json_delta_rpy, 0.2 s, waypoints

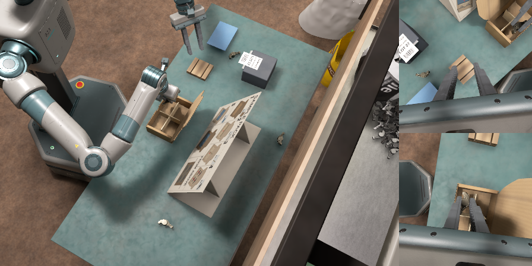R 570 -77 87, 5 26 -96, 98 -19 0, 19. L 624 135 150, 28 -32 -91, -75 -66 0, 40. Base. Camera 887 -830 1539, -10 40 -91, 97 25 1

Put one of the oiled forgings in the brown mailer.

{"right": {"position": {"x": -0.4, "y": -0.8, "z": -4.5}, "rotation": {"roll": -0.1, "pitch": 0.0, "yaw": 0.0}, "grip": 0.08}, "left": {"position": {"x": 0.2, "y": 0.2, "z": -0.3}}}
